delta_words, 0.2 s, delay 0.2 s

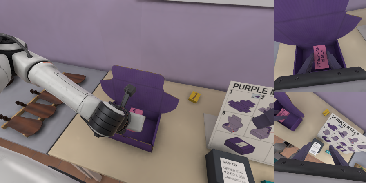R 313 240 152, 9 97 24, 99 -12 12, 80. L -16 454 294, 19 82 54, 94 0 -33, 54. Base. Camera 572, 0 71 70, 100 0 0

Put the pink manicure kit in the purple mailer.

L right 3 down 38 away 8 close 39 B500500500
